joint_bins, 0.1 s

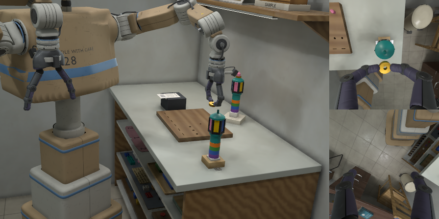R joints 135 40 -106 124 -83 35 81, 313 -266 353, 0 0 -100, 0 100 0, 126, tips 0 -74 146, 0 74 147. L joints 114 23 -124 67 -76 28 -80, 488 312 253, 0 0 -100, 86 -50 0, 20, tips 0 20 130, 0 -17 130. Torso joints 535. Base. Camera 1217 -825 701, -61 72 -34, 75 66 5

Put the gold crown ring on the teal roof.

128 128 128 128 128 128 128 255 128 128 128 128 128 128 128 128 128 127 128 128 128 11 128 128 128 128 128 128 128 128 128 128
